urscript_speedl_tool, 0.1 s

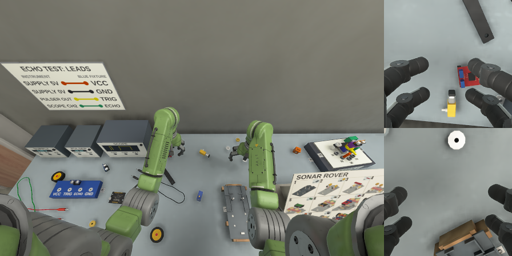R 254 704 338, 0 100 0, 85 0 -53, 83, tips 18 -49 147, 18 50 147, -18 50 147, -18 -50 147. L -95 675 378, 0 100 0, -99 0 -10, 40, tips 18 28 147, 18 -28 146, -18 -28 146, -18 28 146. Base. Head 0 52. Camera 1603, 0 79 62, 100 0 0

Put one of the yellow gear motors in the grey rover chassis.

speedl(in_tool([0.000, 0.000, 0.000, 0.00, 0.00, 0.00]), a=5) # right
rq_move(86) # right
set_thumb([0.000, 0.000, 0.000]) # right
set_index([0.000, 0.000, 0.000]) # right
set_middle([0.000, 0.000, 0.000]) # right
set_ring([0.000, 0.000, 0.000]) # right
speedl(in_tool([0.000, 0.000, 0.000, 0.00, 0.00, 0.00]), a=5) # left
rq_move(174) # left
set_thumb([0.000, 0.000, 0.000]) # left
set_index([0.000, 0.000, 0.000]) # left
set_middle([0.000, 0.000, 0.000]) # left
set_ring([0.000, 0.000, 0.000]) # left
set_base([0.000, 0.000, 0.00])
set_head([0.00, 0.00])
